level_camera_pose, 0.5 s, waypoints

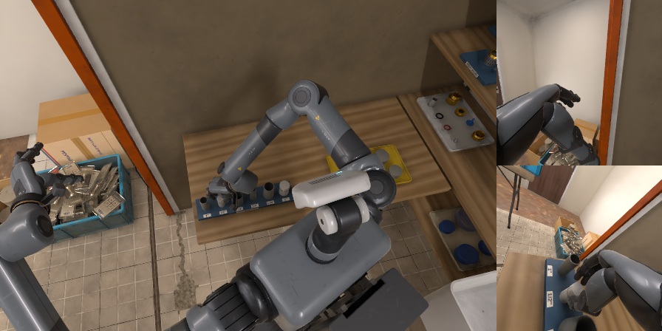R -130 1125 522, 0 100 1, -92 -1 40, 31, tips 17 23 124, 26 70 125, 6 71 125, -13 40 66. L -464 638 386, 13 67 73, 81 36 -47, 96, tips 17 13 122, 29 -106 123, 6 -107 125, -18 -107 121. Camera 1208, -2 86 51, 100 2 0
R467781381500600501408499540031t500500500i500500500m500500500r500500500 L384659346513567573581536453096t500500500i500500500m500500500r500500500

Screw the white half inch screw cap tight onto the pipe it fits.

R467781381499600500418500557006t501518496i499488497m500490497
